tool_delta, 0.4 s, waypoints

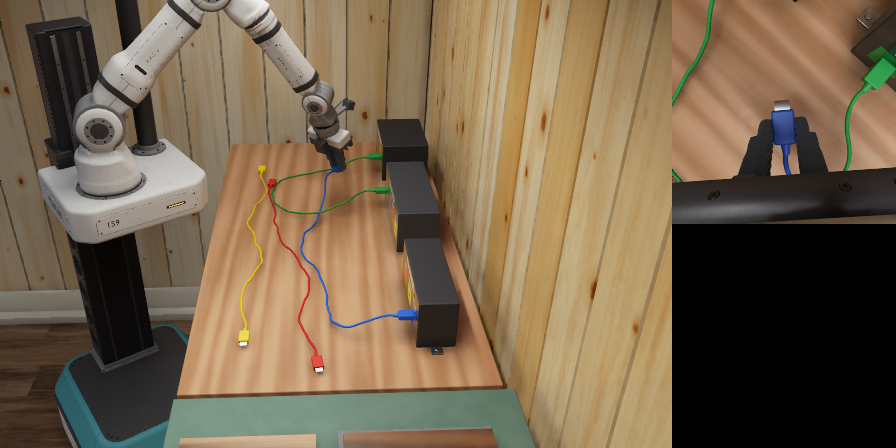R 2 831 1707, 22 94 26, 75 1 -67, 20. Base. Camera 935, 0 51 86, 100 0 0

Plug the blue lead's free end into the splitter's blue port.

R460582508479500557480 B501500500
